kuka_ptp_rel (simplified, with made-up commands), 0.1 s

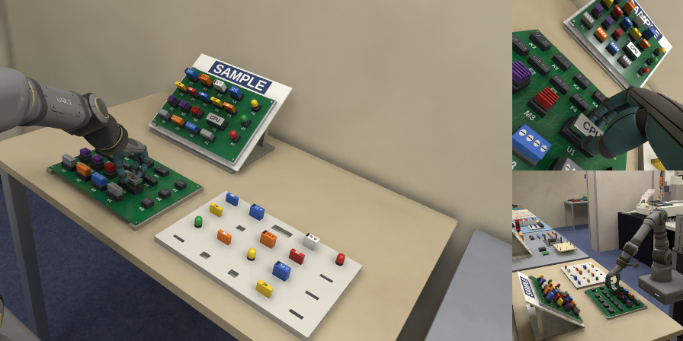R joints -19 7 5 113 -34 29 53, 492 157 34, 3 2 -100, 100 -5 3, 15, tips 12 25 105, 20 53 106, 5 54 105. Torso joints 427. Base. Camera -52 -471 581, 74 43 -52, 57 -81 14

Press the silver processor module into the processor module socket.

PTP_REL {A1 -0.15, A2 0.38, A3 -0.16, A4 0.31, A5 -0.76, A6 -0.55, A7 0.85}
GRIP(0.5)
